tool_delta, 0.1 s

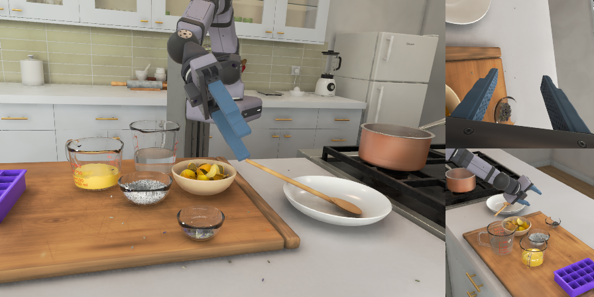R 42 148 566, 47 57 -68, -9 -73 -67, 67. Camera 303, 2 27 96, 100 -6 0

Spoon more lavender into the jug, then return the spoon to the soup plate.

R509492498503504482495
